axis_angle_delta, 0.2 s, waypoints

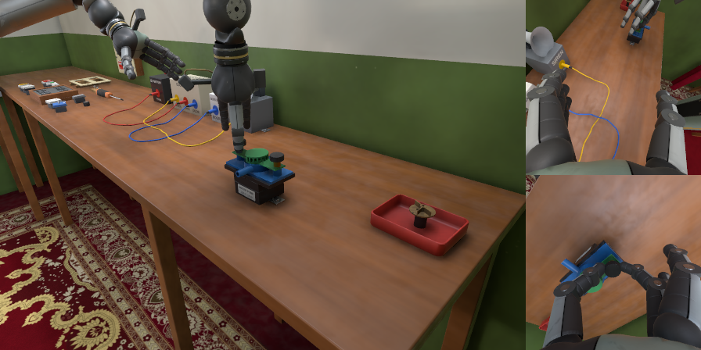R 509 -44 100, 4 8 -100, 47 88 9, 19, tips 0 -20 145, 23 77 145, 0 16 146, -23 78 145. L 485 319 190, 24 -77 -59, -93 -37 9, 126, tips 0 76 145, 23 -74 147, 0 -74 147, -23 -74 147. Base. Camera 198 -605 335, 49 75 -44, 82 -56 -5

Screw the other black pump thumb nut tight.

right position: 0.4 0.0 0.0; rotation: 0.02 -0.04 -1.00 21.9; gripper: 0.5; thumb: 0.0 0.7 -0.2; index: 0.0 0.0 0.0; middle: 0.0 -1.0 -0.4; ring: 0.0 0.0 0.0
left position: 0.0 -0.1 0.0; rotation: 0.83 -0.56 -0.02 0.1
base: 0.0 0.0 0.0
